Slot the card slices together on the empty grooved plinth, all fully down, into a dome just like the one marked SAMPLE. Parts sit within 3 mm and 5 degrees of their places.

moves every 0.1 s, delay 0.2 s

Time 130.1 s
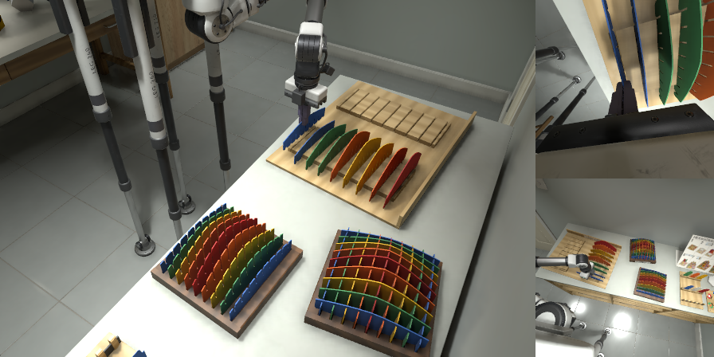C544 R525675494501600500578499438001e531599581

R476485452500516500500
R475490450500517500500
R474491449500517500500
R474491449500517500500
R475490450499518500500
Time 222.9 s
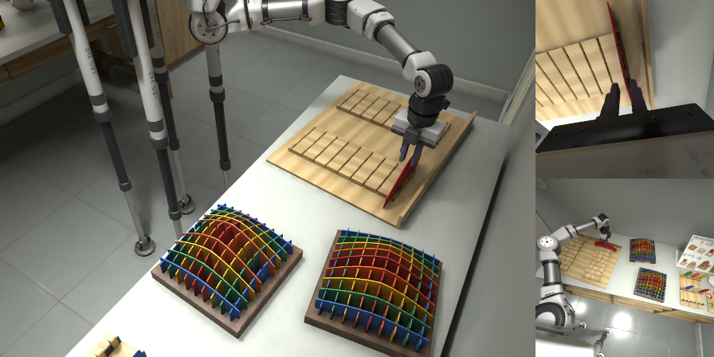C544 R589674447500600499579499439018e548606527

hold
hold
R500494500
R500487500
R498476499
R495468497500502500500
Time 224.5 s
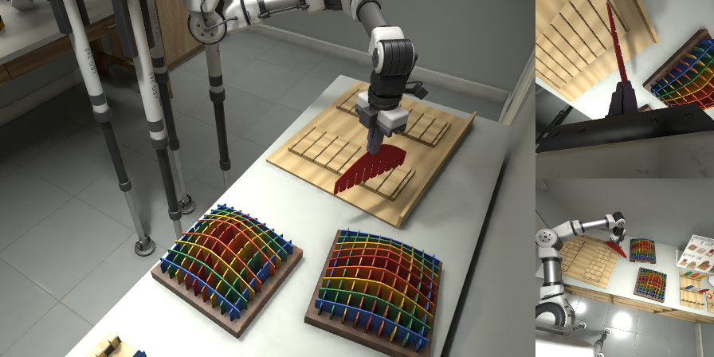C544 R555650428500600500545500411001e544592517

R453487475500518500500
R453487475500518501500
R453487475500518501500
R454487476500518500500
R454488476500518500500
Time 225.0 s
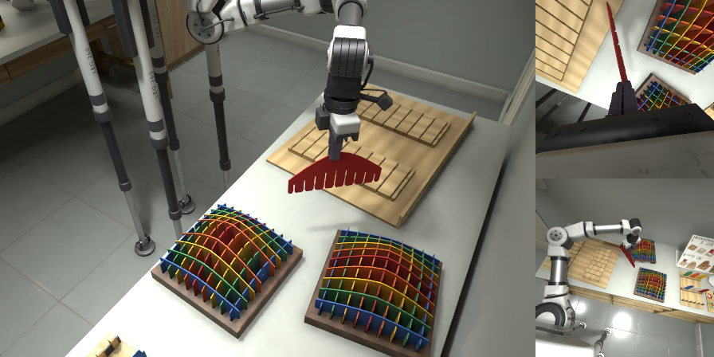C544 R530644415500600499513499401001e540590504

R453487475500518500500
R453487474500518500500
R453487475500518500500
R454487476500518501500
R454487476499518501500
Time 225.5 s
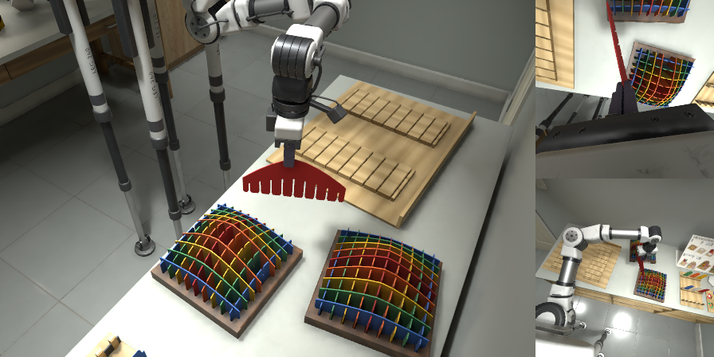C544 R505637401500600500479500402001e531588486

R455489476499517500500
R456491476500516500500
R463496480500514500500
R471501485500511500500
R483506491499507500500
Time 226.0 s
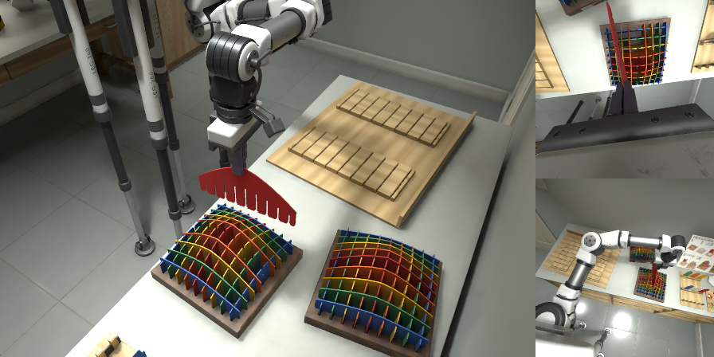C544 R481631389499600500450499414001e517587469

R492508496
R498505499500501500500
hold
R500500500
hold
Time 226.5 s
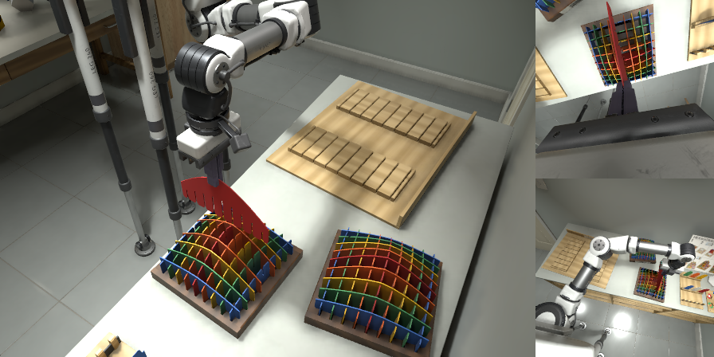C544 R475633385499600499442499418001e515589466

hold
R500506500
R500513500e502502501
R500517500
R500518500
R500516500
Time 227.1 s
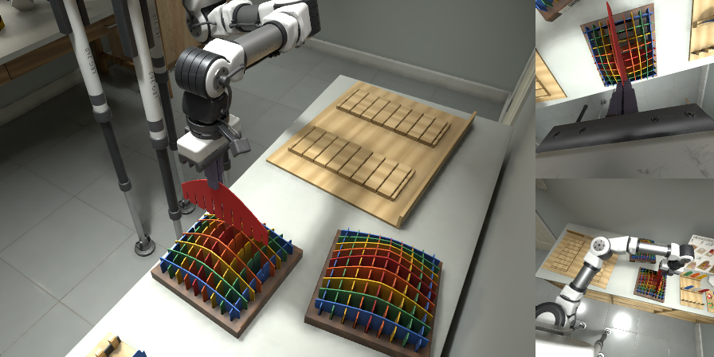C544 R475637385499600499442499418001e515590466

R500514500
R500513500
R500516500
R500519500
R500522500
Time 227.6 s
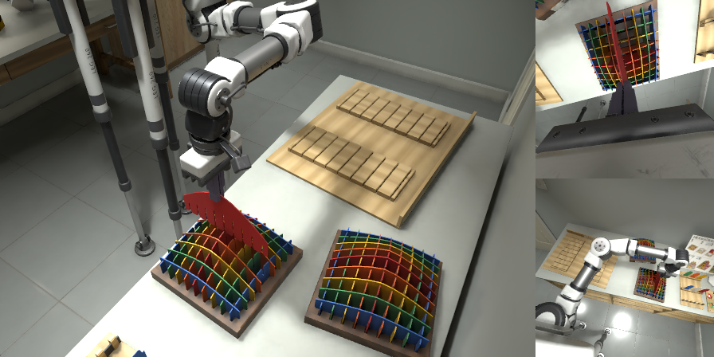C544 R475645385499600499442499418001e517593466

R500522500
R500522500
R501522500
R500522500
R500520500
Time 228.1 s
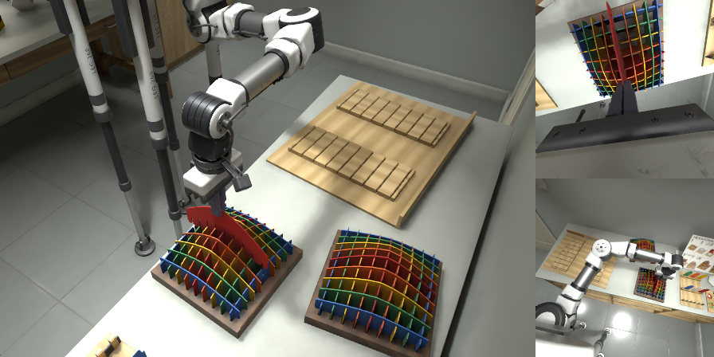C544 R475657385499600499442499418001e518599465

R500518500
R500513500
R500510500
R500508500
R500507500
